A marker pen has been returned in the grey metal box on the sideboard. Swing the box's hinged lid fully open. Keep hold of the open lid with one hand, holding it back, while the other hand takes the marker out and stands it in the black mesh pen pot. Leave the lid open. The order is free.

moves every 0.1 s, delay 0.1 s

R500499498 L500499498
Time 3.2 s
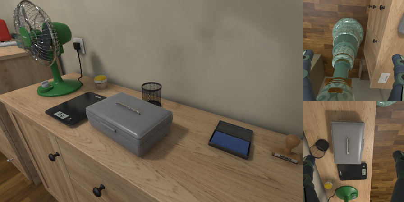C528 R506492338500600500445500416083t500451596i500549597e560476319 L443483283500600500555500584083t500550596i500451597e425450222 E443529

R500500498 L500501498
R501504498e499504501 L501504498e500507502
R501509498e499510501 L501509498e499514502
R500513499e499514501 L500513498e499518503
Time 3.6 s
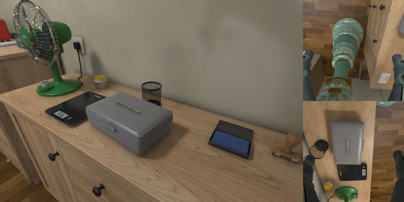C528 R506492338500600500445500416083t500450596i500549597e560475319 L443484282500600500555500584083t500550596i500451597e425450223 E443529

R500517499e499516501 L500517499e499521503
R500521498e500519500 L500522498e498524503
R501523498e501520500 L501524498e497525502
R501520498e500518500 L500520498e498522502
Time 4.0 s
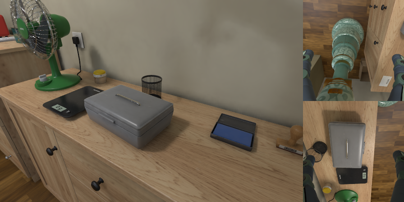C528 R506493338500600500445500416083t500450596i500549597e560475318 L443485282500600500555500584083t500550596i500451597e424452223 E443529

R500517498e499516501 L500517498e499520502
R500517498e499517501 L500518498e499521502
R500519498e499519501 L501519498e499522502
R501522499e499521501 L501521498e498524503
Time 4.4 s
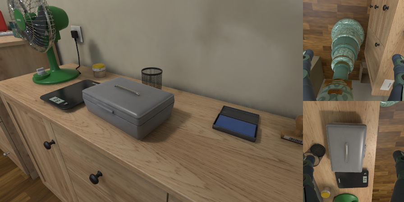C528 R506493337500600500445500416083t500450596i500549597e561476318 L443485282500600500555500584083t500550596i500451597e423454223 E443529

R501519499e499519501 L500519498e499522503
R500518498e499518501 L500519499e499522502
R500520498e498520501 L500520499e499523503
R500521498e499521501 L501521498e498524503
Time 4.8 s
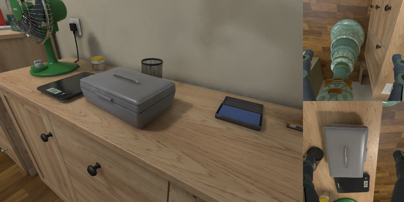C528 R507493337500600500445500416083t500450596i500549597e561476318 L443485282500600500555500584083t500550596i500451597e422454224 E443529

R501520498e499520501 L501520498e498523502
R501520498e499520501 L500520498e498523502
R500521498e498521501 L500521498e498524503
R500521499e498521501 L500522498e498524503
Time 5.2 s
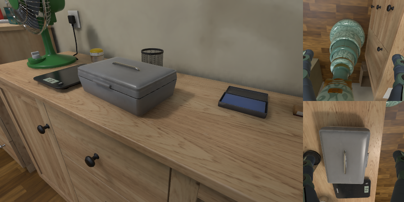C528 R507493337500600500445500416083t500450596i500549597e561475318 L443485282500600500555500584083t500550596i500451597e421453224 E443529

R501522499e499522501 L500523499e497525503
R501519498e499520501 L501520499e498523503
R500518498e498518501 L501518498e498522503
R500518498e498518501 L501518498e498521502
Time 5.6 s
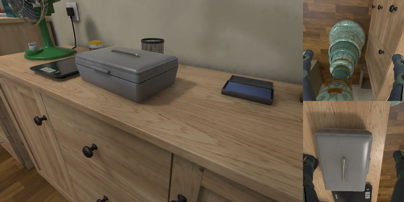C528 R507493337500600500445500416083t500450596i500549597e562475318 L444485282500600500555500584083t500550596i500451597e420455225 E443529

R500518499e498519501 L500519498e498522503
R501521499e499521501 L500521498e497524503
R501521498e499521501 L501520498e497524503
R501519498e499520501 L501519498e498523503
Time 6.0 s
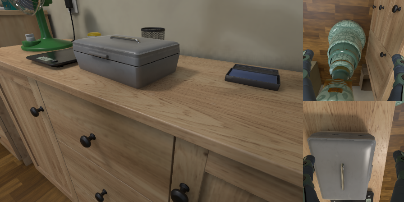C528 R507494337500600500446500416083t500450596i500549597e562475318 L444485282500600500555500584083t500550596i500451597e419455225 E443529

R500517499e498520502 L501517499e498522503
R500513499e496519502 L501514499e499519504
R501508498e497513502 L501509498e499514503
Le499508501
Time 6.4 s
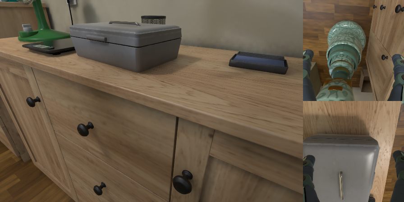C529 R508491337500600500445500416083t500450596i500549597e562475318 L445483282500600500555500584083t500550596i500451597e419455226 E443529

hold
hold
hold
hold
E506490
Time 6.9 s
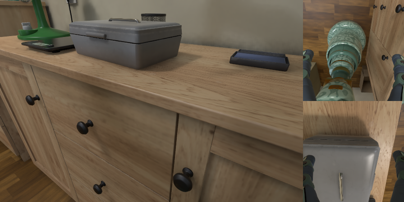C528 R508491337500600500445500416083t500450596i500549597e561476318 L445483282500600500555500584083t500550596i500451597e419456226 E443529

E521464
E539433
E553409
E556404
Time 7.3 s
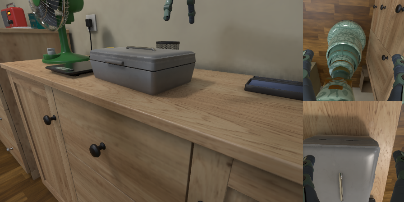C519 R519495335500600500437500422083t500450596i500549597e570480311 L450487287500600500563500578083t500550596i500451597e419460234 E449519

E546422
hold
hold
hold
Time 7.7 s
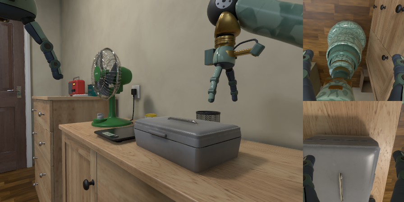C501 R539503332500600500424500435083t500450596i500549597e585487299 L462494296500600500576500565083t500550596i500451597e422468250 E459501

hold
hold
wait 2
R493508509503505504500t500506500i500491500 L500503512505504498500t500496500i500504500e502498501
R486515520506510509500t500512500i500488500 L501507526511509495500t500490503i500515504e503500503
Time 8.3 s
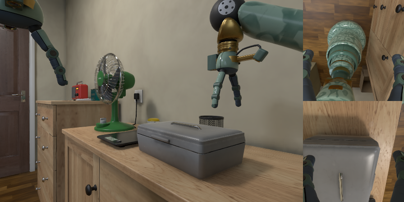C500 R539503331500600500424500435083t500450596i500549597e585488298 L463495297500600500576500565083t500550596i500451597e422468251 E460500

R483516526506513510500t500511500i500489500e495503507 L501508532513511494500t500498500i500503500e501502502
R483514527506514508500t500509499i500490499e492502511 L501509532513511495500t500491502i500515502e503512508
R484510529505516506500t500507500i500496500 L502509532514511495500t500480501i500531499
R486506529504517505500t500505500i500496500 L502510531514510494500t500497500i500504500
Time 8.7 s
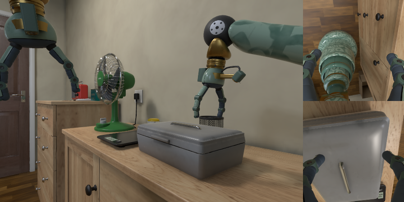C500 R533509341489599508415495447065t500462597i500537597e583489300 L463498308507599514583486554074t500544598i500459599e423470253 E460500

R488503527503518503500t500501501i500494500 L502511528515510495500t500510497i500485497
R490500526502518502500t500508501i500477497 L502512526515510495500i500478497
R492499525502518501500t500501500i500498500 L502512525515509496500t500508498
R494498524502519500500t500501499 L503513524516508496500
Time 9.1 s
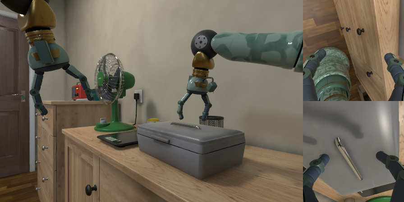C500 R527512355487598517404492474048t500468597i500526597e578484306 L465503324520592534589468532072t500543597i500460598e424477255 E460500

R496497524502519499500 L504514521516508496500e502525503
R497497524501518499500 L505514519517508497500
R499497523501518499500 L505515517517507497500
R501496522502518499500 L506515516517506497500
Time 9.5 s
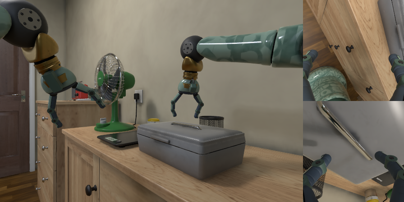C500 R525512366493597522400493501049t500469596i500529597e572480311 L466510334530580552590458512080t500546596i500455597e425487256 E460500

R502496521502518498500e480487511 L507516515517506498500
R503496521501518497500e478484510 L508516514517506498500
R505495521502518497500 L508516513517505498500
R506495519503518497500 L510516512518504499500
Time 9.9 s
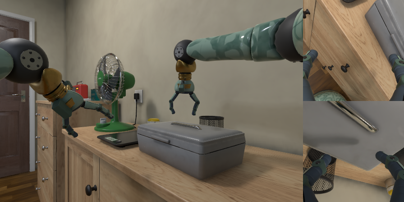C500 R526510377502597524404495528050t500469596i500530597e564474316 L470516342538563567589454493080t500546596i500455597e426497256 E460500

R506496518503518497500 L512516511518503499500
R507497517503518497500 L513516510518503499500
R507499515503517496500 L516516510518502500500
R507501514504517496500 L519515509518500501500
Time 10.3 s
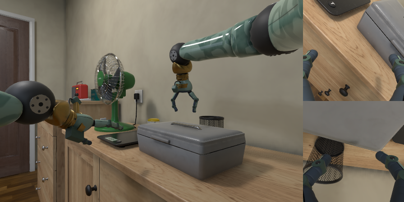C500 R529509386513596526415498553050t500469596i500530597e555471319 L475523348543543579587457476080t500546596i500455597e430507256 E460500

R506504512504517496500 L523514508518498502500
R506507511504517495500 L526513507517497502500
R505512510504517494500 L526510506515496503500
R503515508504515495500 L522507505511495503500
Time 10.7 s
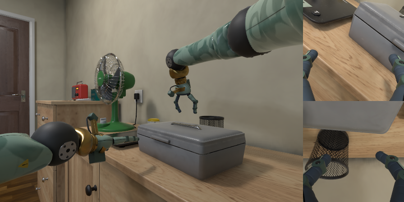C500 R532511392526593526431499573050t500469596i500530597e546472322 L484530352541522589588466467080t500546596i500455597e441520256 E460500

R502510503502509497500 L513504502506497502500
hold
L500499498
hold
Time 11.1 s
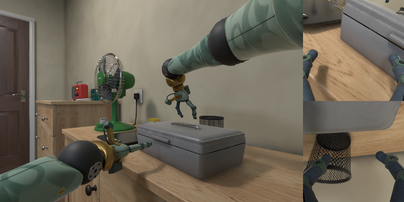C500 R533516395535591524443500582050t500469596i500530597e539475324 L490532354537514592591473468080t500546596i500455597e451527255 E460500

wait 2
L500498498
R500498495 L500497497
hold
R500498496
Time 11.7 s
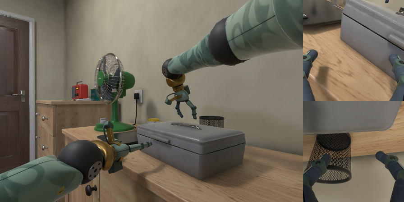C500 R533516394535591524442500582050t500469596i500530597e540474323 L490532354537514592591473468080t500546596i500455597e451527255 E460500

hold
hold
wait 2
L502498497500501500500e501500501
L505497496501503500500e500499502
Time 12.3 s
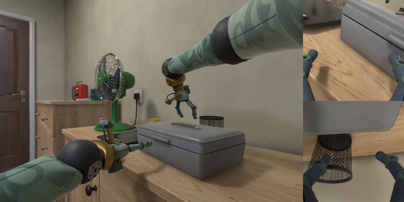C500 R533516394535591524442500582050t500469596i500530597e540474323 L490532354537514592591473468080t500546596i500455597e451527255 E460500

L507496495502505500500e497496503
L507495495502506499500e495494503
L508494494502507499500e495493504
L508493494503507499500e494492504
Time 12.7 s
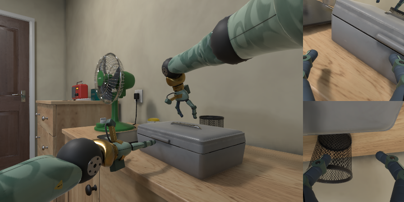C500 R533515394535591524442500582050t500469596i500530597e540474323 L493530353544511589588473461080t500546596i500455597e450526255 E460500

L507492494504507498500e492490504
L505493494503506497500e491490504
L502493494503504498500e490489504
L500493495503502498500e490489503
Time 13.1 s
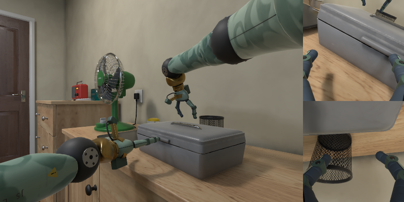C500 R533515394535591524442500582050t500469596i500530597e540474323 L496527351552506585583472451080t500546596i500455597e447523256 E460500

L497494496502501498500e491488503
L494496497501499498500e490488503
L491498498500496499500e491489502
L489500499499495500500e492490502
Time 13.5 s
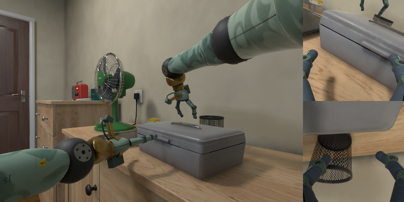C500 R533515394535591524442500582050t500469596i500530597e540474323 L493526351552502585582472451080t500546596i500455597e443519257 E460500

L486502500498494501500e492492501
L485504501497494501500e494493501
L486505500496494502500e496494501
L486506500496494502500e496495500
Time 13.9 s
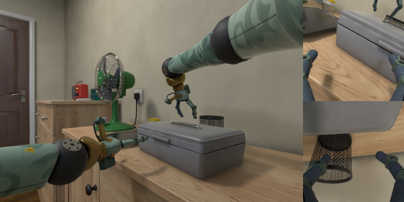C500 R533515394535591524442500582050t500469596i500530597e540474323 L487528352544506589587472459080t500546596i500455597e439514258 E460500

L488506500496495502500e497496501
L490505499496496502500e498497501
L493502499497497502500e500498500
L496501499499498501500e501499501
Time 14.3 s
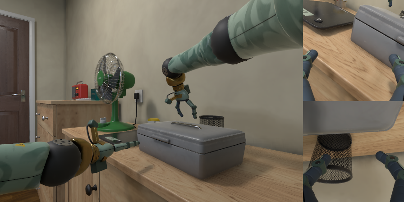C500 R533515394535591524442500582050t500469596i500530597e540474323 L482531352538513592590473467080t500546596i500455597e437512258 E460500

Le502500501
hold
hold
L500499498
L501499498
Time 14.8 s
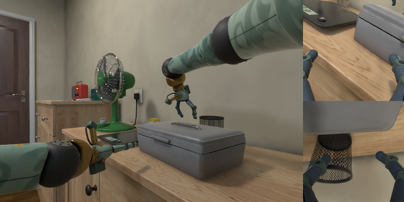C500 R533515394535591524442500582050t500469596i500530597e540474323 L481532353536514592591473468080t500546596i500455597e437512258 E460500

R500502497 L509499501
R499507496 L519498504
R499510496 L522498505
R499509496e496502501 L521498505
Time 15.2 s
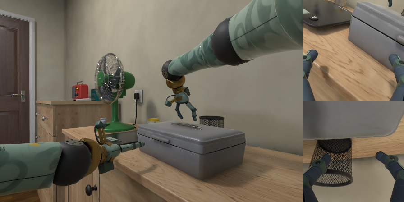C500 R533518394535591524442500582050t500469596i500530597e541475323 L487532354536514592591473468080t500546596i500455597e440512260 E460500

R496507495e496499499 L518499503
R494504493e497498500 L514499502
R494502493e498500500 L509499501
R496501494e497499500 L505498500
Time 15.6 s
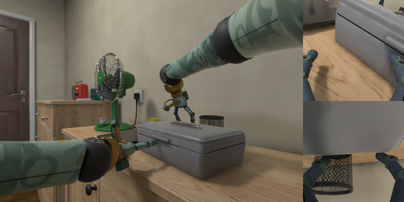C500 R531521392535591524442500582050t500469596i500530597e541474323 L494532356536514592591473468080t500546596i500455597e447511263 E460500

R496500494500498500500e499500501 L502498497500499500500
R494500494500496500500e501499499 L502498493500498500500
R492500492500494500500e503499499 L503498489500497500500e494494501
R490499490500493500500 L502499486500497500500t500503499
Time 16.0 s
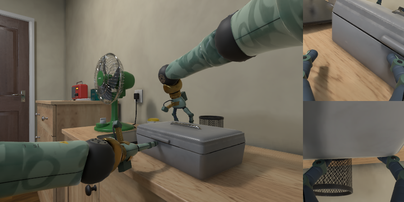C500 R530521391534590526439500580050t500470596i500531597e542473323 L494532355535514593591473470077t500543597i500455597e446511263 E460500

R488500489500492500500 L502498485500497500500t500505499
R488500489500491500500t500498500 L503498485500496500500t500506499
R488499488500490500500t500502500i500494500 L504498483500496500500t500507498
R488499487500490500500t500508499i500486499 L505498483500496500500t500509498
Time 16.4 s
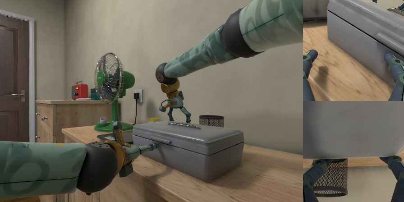C500 R526521389531590530431500573053t500471596i500534597e545471322 L495532349530514594593472474075t500541598i500455597e442509262 E460500

R487500486500489500500t500514498i500476497 L506498482500496500500t500509497
R487500485500488500500t500515497i500471494 L506498482500495500500t500509497
R486500485500488500500t500507499i500483497 L506498482500495501500t500508497
R485501484499488500500t500499501i500496500 L506498482500495500500t500508498
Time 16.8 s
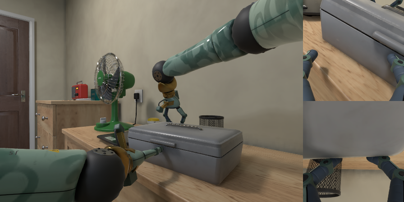C500 R521521384526590534421499561023t500483595i500516595e549470321 L497532341525514596594473480078t500544596i500455597e439509261 E460500

R485501483499487500500t500494502i500505502 L507499482500494500500t500507498
R484501481499487499500t500493501i500507502 L507499481500494500500t500507498e503500501
R486501481500487499500t500493500i500508501 L507498482500494500500e505494504
R486502481500487500500t500494500i500509501 L507498483500494500500t500503499e506496504
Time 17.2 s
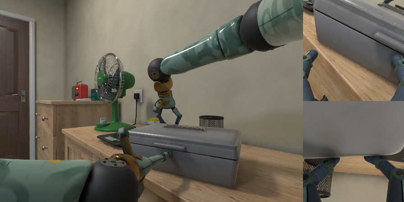C500 R516521379520590538412500547028t500479596i500517596e552469320 L499532333518514597595473486083t500549595i500455597e439511260 E460500

R486502481500487500500t500494500i500509501 L508498483500494500500t500501500
R486501479499487499500i500509501 L508498482500494500500t500499500
R486501478499487499500 L507498482500494500500t500498501
R487502478499487499500t500496500i500507500 L507499483500494500500t500497501
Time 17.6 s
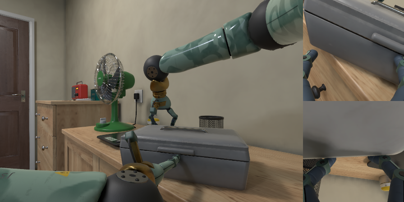C500 R510521372512590541405500530036t500475596i500522597e555469318 L502532326511514598596473493083t500551595i500455597e440511260 E460500

R488501479500488499500i500506500 L508499483500494500500t500496502
R489501478500488500500 L508499484500494500500t500496502
R489501478500488500500 L507499485500495500500t500496502
R490502478499488499500 L507499486500495500500t500496501
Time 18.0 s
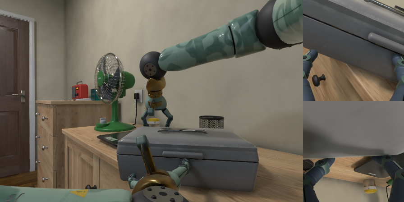C500 R505521365505590543401499513040t500474596i500525597e557469317 L505532319503514599596473500082t500548596i500455597e444514260 E460500

R491501479499489499500t500497500i500504500 L506499487500495500500t500496501
R492501480500490500500 L506498487500495500500t500496501
R493501480500490500500e505505499 L506498488500495500500
R494501481500491499500 L506499489500495500500t500497501
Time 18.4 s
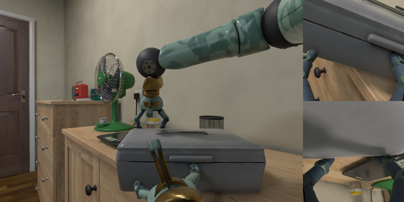C500 R501521358499590543400499498042t500473596i500526597e559469316 L508532314497514599596473506080t500546596i500455597e447516261 E460500

R494502482500492499500 L505499491500496500500
R495501483500492499500 L504499492500497500500
R496501484499493500500 L504499492500497500500
R496501485499494500500 L504499493500497500500
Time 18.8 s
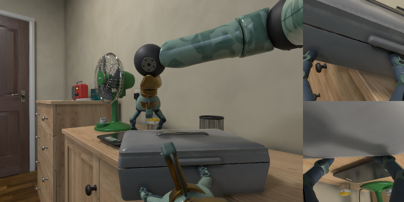C500 R499521353494590542401500487042t500473596i500526597e561470316 L510531310493514599596473511080t500546597i500455597e451518261 E460500

R498501489500496499500
L500499498t500497500
hold
hold
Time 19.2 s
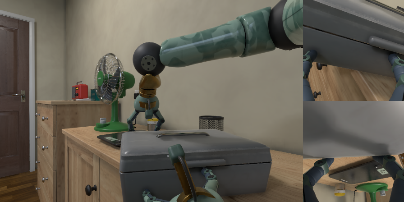C500 R498521350493590542402500483043t500473596i500526597e561470316 L511531308491514599595473513079t500545596i500455597e453519261 E460500

R501502496 L498499502500502498500
R501503494 L497498504500504495500
L496497504501504493500t500500501
L496497504501503491500t500501500
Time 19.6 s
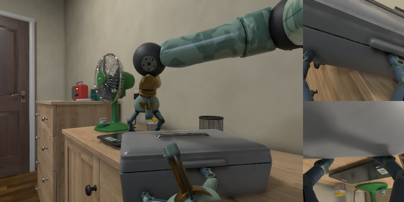C500 R498521350492590542402500483043t500473596i500526597e561470316 L511531309493515599595470511079t500543596i500453596e452519261 E460500

R500503494 L495495505502502489500t500502500i500503502
L495494505502501488500
L495494505502501489500i500507503
R501503494 L495494506502501489500i500510504
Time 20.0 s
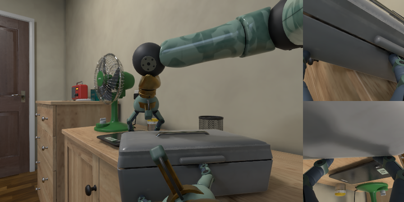C500 R498521350492590542401500483043t500472596i500526597e561470316 L511531308498515599590458508083t500545596i500448594e449520259 E460500

L495494506502500489500i500512505
R501503495 L495494506501500490500i500514505
L495495506501500490500i500516506
R501503495 L496495506501499491500t500495502i500515506
